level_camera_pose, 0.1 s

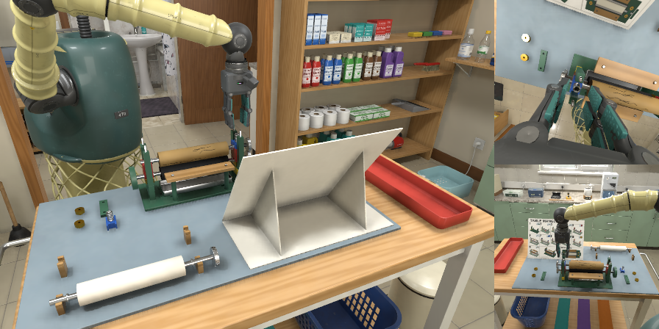R -29 360 989, 0 100 -1, -92 0 -39, 36. Base. Camera 1439, 0 46 89, 100 0 0
R493590497500600499408500461036 B500500500

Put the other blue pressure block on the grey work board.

R493591497
